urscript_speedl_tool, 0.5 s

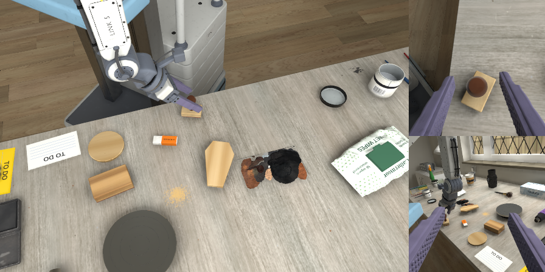R -582 366 511, 93 10 -36, -37 21 -90, 80. L -36 632 526, 54 80 26, 42 1 -91, 56. Camera 690, 0 84 55, 100 1 0

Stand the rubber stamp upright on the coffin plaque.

speedl(in_tool([0.000, 0.000, 0.000, 0.00, 0.00, 0.00]), a=5) # right
rq_move(0) # right
speedl(in_tool([-0.005, -0.001, 0.007, 0.00, 0.00, 0.00]), a=5) # left
rq_move(76) # left
